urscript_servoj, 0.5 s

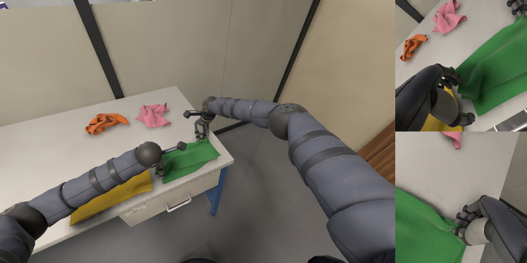R joints 81 15 -110 47 98 -52 21, 663 -126 827, -38 -1 -92, 90 21 -37, 2, tips 17 40 124, 24 58 126, 4 57 126, -12 51 122, -27 53 110. L joints 50 27 -69 107 25 -95 80, 506 77 858, -10 -3 -99, -97 -22 11, 68, tips 15 -6 124, 21 -88 125, 4 -89 125, -13 -89 122, -28 -90 109. Torso joints 713. Base. Head -10 45. Camera 130 -14 1427, 70 -12 -71, -17 -98 0
servoj([1.4210, 0.2664, -1.9242, 0.8166, 1.7155, -0.9135, 0.3635]) # right
rq_move(248) # right
set_thumb([0.017, 0.040, 0.124]) # right
set_index([0.024, 0.058, 0.126]) # right
set_middle([0.004, 0.057, 0.126]) # right
set_ring([-0.012, 0.051, 0.122]) # right
set_little([-0.027, 0.053, 0.110]) # right
servoj([0.8663, 0.4704, -1.2102, 1.8731, 0.4385, -1.6578, 1.3922]) # left
rq_move(76) # left
set_thumb([0.015, -0.006, 0.124]) # left
set_index([0.021, -0.088, 0.125]) # left
set_middle([0.004, -0.089, 0.125]) # left
set_ring([-0.013, -0.089, 0.122]) # left
set_little([-0.028, -0.090, 0.109]) # left
set_torso([0.713])
set_base([0.000, 0.000, 0.0000])
set_head([-0.1747, 0.7855])

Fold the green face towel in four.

servoj([1.4204, 0.2657, -1.9238, 0.8149, 1.7162, -0.9142, 0.3622]) # right
rq_move(255) # right
set_thumb([0.020, 0.071, 0.109]) # right
set_index([0.020, 0.040, 0.118]) # right
set_middle([0.005, 0.049, 0.121]) # right
servoj([0.8666, 0.4701, -1.1948, 1.8791, 0.4719, -1.6720, 1.3861]) # left
rq_move(41) # left
set_thumb([0.015, 0.001, 0.124]) # left
set_index([0.021, -0.094, 0.125]) # left
set_middle([0.004, -0.095, 0.125]) # left
set_ring([-0.013, -0.095, 0.122]) # left
set_little([-0.028, -0.096, 0.107]) # left
set_base([0.000, 0.000, 0.0002])
